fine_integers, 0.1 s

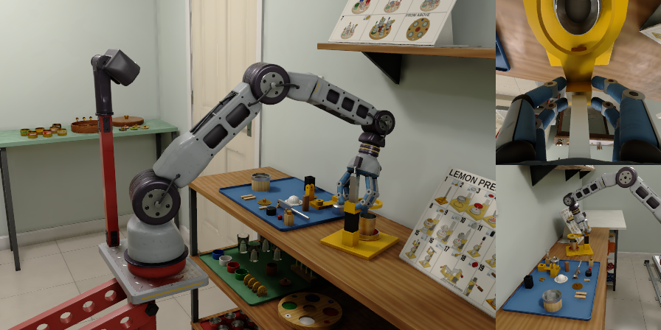R 858 -168 965, -38 -9 -92, 27 -96 -1, 35, tips 19 -24 146, 18 27 146, -18 27 146, -18 -24 146. Base. Camera -102 -1180 1449, 49 83 -26, 86 -50 1
85763,-16775,96475,30108,4151,-6176,3536,1885,-2442,14582,1842,2694,14649,-1842,2703,14599,-1842,-2429,14609,0,0,0

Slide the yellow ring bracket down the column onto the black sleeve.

86192,-16647,97175,30112,4151,-6174,4665,1886,-3078,14600,1842,3158,14658,-1842,3303,14599,-1842,-3080,14615,1,-6,0
